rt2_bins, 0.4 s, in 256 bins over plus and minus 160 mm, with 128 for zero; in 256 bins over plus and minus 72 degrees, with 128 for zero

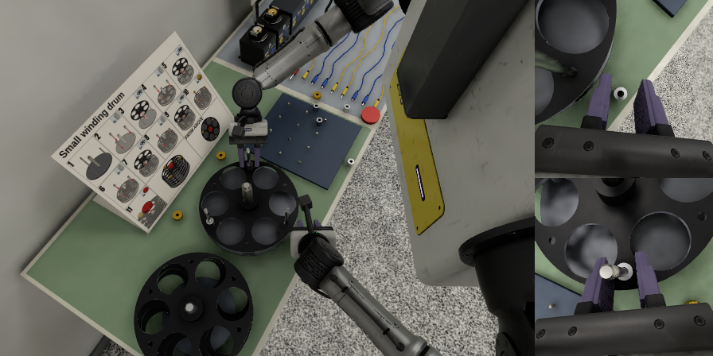R 302 -239 85, -2 70 -72, 100 3 0, 27. L 155 -63 66, 2 -67 -75, -100 -3 0, 28. Base. Camera 243 225 880, 1 -46 -89, -100 -1 -1

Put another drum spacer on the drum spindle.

0 129 114 141 128 128 128 164 127 129 113 128 128 128 180 128 128 128
